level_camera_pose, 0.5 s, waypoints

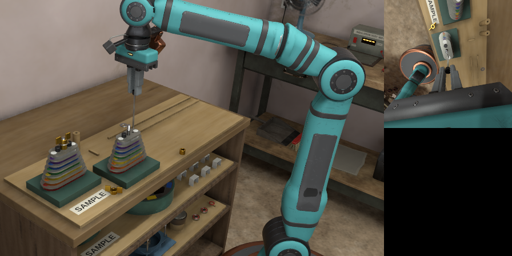R -105 505 1151, 0 100 0, -82 0 57, 12. Camera 772, 5 47 88, 99 -10 0
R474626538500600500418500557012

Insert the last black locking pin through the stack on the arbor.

R474642538500600500418500557000
